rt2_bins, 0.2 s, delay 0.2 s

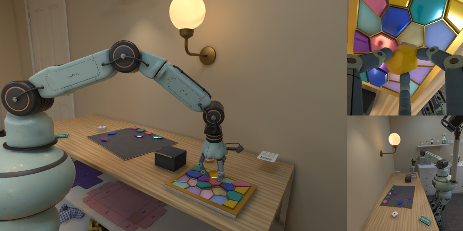R 395 -540 85, 16 -2 -99, -97 16 -16, 42, tips 0 -31 146, 25 13 146, -25 14 146. Base. Camera -321 -851 493, 79 57 -23, 59 -81 2

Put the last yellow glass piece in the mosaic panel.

0 128 127 124 128 128 128 205 128 128 128 128 128 128 128 128 128 128 128 128
